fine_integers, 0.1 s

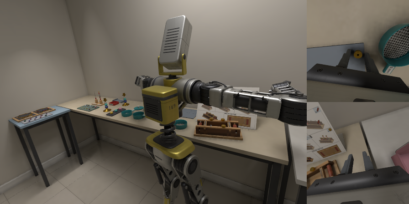R 439 -396 218, 70 12 -70, 18 -98 0, 29. L 415 402 26, 0 0 -100, 9 100 0, 41. Base. Camera -583 -589 592, 60 74 -31, 75 -65 -11
43914,-39598,21829,-28285,-2543,-11801,2874,41516,40190,2639,1407,31371,-25,4129,0,0,0

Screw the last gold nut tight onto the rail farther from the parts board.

43919,-39616,21844,-28281,-2542,-11806,2874,41592,40262,2253,1392,31338,-24,4129,-13,1,-1
